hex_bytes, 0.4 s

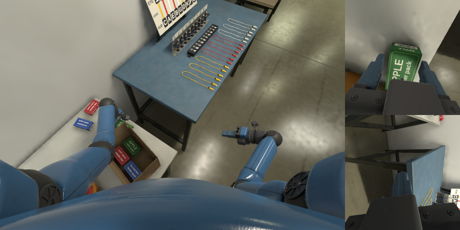R 285 806 325, -74 57 34, -52 -82 24, 0. L -334 912 432, 1 100 -1, 47 1 88, 69. Base. Head 0 61. Camera 1733, 0 88 48, 100 0 0

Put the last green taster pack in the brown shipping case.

800800800800800800FFF8048068FA800800800431800800800800800
